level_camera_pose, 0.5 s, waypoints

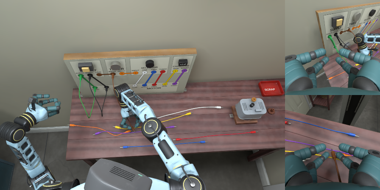R -49 1142 388, 26 70 -67, -93 0 -36, 25, tips 19 -21 109, 19 21 110, -19 17 131, -19 -17 131. L -386 857 422, 40 42 81, 89 1 -45, 25, tips 19 20 109, 19 -21 109, -19 -17 131, -19 16 131. Base. Camera 1996, 0 89 46, 100 0 0
R488786347526570433407500464025t500500500i500500500m500500500r500500500 L404714356540542581589501455025t500500500i500500500m500500500r500500500 B500500500

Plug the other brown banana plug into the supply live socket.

R489786346523583450410499456025 Lt500499499
